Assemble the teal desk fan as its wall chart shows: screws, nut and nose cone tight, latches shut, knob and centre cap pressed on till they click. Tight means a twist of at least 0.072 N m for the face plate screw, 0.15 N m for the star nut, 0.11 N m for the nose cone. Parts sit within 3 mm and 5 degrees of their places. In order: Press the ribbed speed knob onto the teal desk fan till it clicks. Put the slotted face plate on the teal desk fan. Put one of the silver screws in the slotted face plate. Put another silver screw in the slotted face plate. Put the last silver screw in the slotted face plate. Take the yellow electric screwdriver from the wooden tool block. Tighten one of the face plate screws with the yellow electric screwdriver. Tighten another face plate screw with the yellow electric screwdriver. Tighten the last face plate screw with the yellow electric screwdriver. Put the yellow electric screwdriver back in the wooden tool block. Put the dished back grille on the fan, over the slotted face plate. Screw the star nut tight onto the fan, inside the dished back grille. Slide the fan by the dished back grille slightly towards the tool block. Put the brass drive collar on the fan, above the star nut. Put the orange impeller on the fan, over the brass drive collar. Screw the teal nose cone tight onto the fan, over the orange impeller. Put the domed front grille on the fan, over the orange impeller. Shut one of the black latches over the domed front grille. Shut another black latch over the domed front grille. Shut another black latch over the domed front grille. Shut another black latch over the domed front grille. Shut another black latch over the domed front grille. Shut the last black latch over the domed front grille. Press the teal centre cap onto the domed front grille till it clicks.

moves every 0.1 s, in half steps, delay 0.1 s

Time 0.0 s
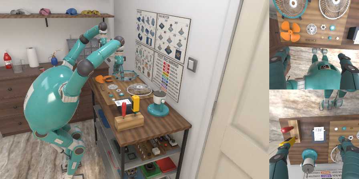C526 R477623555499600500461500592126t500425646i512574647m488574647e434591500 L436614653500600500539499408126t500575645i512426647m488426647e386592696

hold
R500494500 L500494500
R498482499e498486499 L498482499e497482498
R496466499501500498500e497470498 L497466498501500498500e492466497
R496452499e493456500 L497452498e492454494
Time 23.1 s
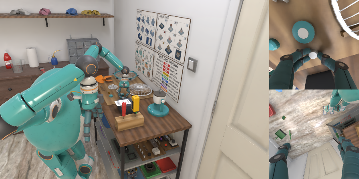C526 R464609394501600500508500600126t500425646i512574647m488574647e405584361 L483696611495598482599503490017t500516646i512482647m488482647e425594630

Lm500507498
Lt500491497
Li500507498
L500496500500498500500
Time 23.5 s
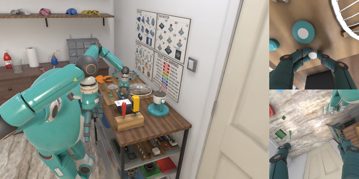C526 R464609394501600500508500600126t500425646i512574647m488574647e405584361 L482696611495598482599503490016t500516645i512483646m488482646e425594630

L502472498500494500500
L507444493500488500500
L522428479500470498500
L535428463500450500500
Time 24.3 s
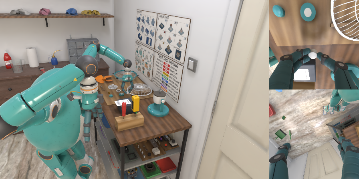C526 R464609394501600500508500600126t500425646i512574647m488574647e405584361 L495676599505598482592502540016t500515645i512482646m488482647e426593630

L568474432500436500500
L570482433500436498500
L570492433500436498500e577500475
L570500433500438500500e585498468
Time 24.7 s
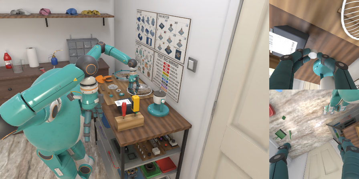C526 R464609394501600500508500600126t500425646i512574647m488574647e405584361 L510671585513598487564502577016t500515645i512482646m488482647e441593626

L571508431500438500500e588498460
L568514432500436498500
L566518436500438498500
L560518443500446498500
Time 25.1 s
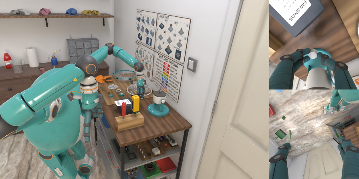C526 R464609394501600500508500600126t500425646i512574647m488574647e405584361 L524673570517598494523502597016t500515645i512482646m488482647e460593616

L548520453500460498500
L534522465498472498500
L517514481498484500500
hold
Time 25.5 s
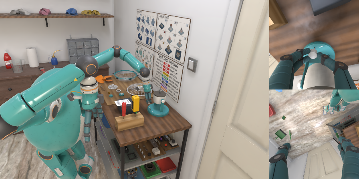C526 R464609394501600500508500600126t500425646i512574647m488574647e405584361 L534677561518598498496502600016t500515645i512482646m488482647e470596608

L500500500500500498500
hold
hold
L509518508
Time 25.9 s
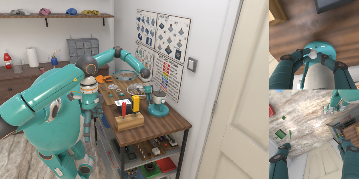C526 R464609394501600500508500600126t500425646i512574647m488574647e405584361 L534677561519598499495502600016t500515645i512482646m488482647e470596608

L518536515
L515544517500500502500
L510540512
L505530505500502500500
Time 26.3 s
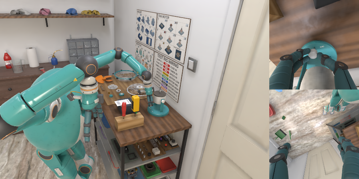C526 R464609394501600500508500600126t500425646i512574647m488574647e405584361 L537684564518598498494503600016t500515645i512482646m488482647e472600607

L502520502e507502493
L500510500
hold
L500500500
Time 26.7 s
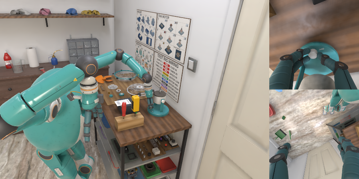C526 R464609394501600500508500600126t500425646i512574647m488574647e405584361 L537688564518598498495502600016t500515645i512482646m488482647e473600607

hold
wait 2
L500504500
L500508498
L500510498
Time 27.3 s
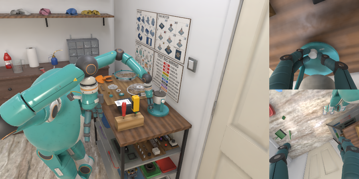C526 R464609394501600500508500600126t500425646i512574647m488574647e405584361 L537689564518598498495503600016t500515645i512482646m488482647e473601607

L500508500
Lt500492497m500508497
hold
hold
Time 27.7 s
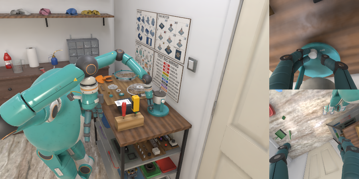C526 R464609394501600500508500600126t500425646i512574647m488574647e405584361 L538690564518598498495503600016t500515645i512483646m488483646e473601606

hold
hold
L498502502
hold
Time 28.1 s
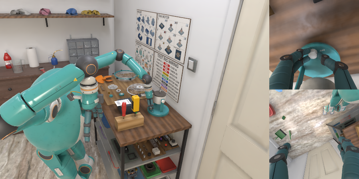C526 R464609394501600500508500600126t500425646i512574647m488574647e405584361 L537690564518598498495503600016t500515645i512483646m488483646e473601606

Lt500493498i500506498m500506498
Lt500494498i500505498m500505498
hold
Lt500493497i500506498m500507498
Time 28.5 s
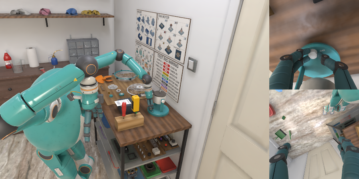C526 R464609394501600500508500600126t500425646i512574647m488574647e405584361 L537690564518598498495503600016t500516646i512482646m488482646e473601607

L500500502t500492497i500507498
Lm500508498
Lt500492497
hold
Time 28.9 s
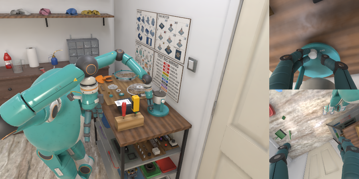C526 R464609394501600500508500600126t500425646i512574647m488574647e405584361 L537690564518598498495503600016t500515645i512482646m488482646e473601607

hold
L498500500
hold
L500500500
hold
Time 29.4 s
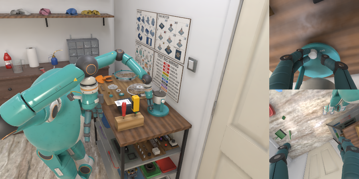C526 R464609394501600500508500600126t500425646i512574647m488574647e405584361 L537690564518598498495503600016t500515645i512483646m488482646e473601607

L502500500
L502500502t500495498i500505498m500506498
L500500502
L498500502
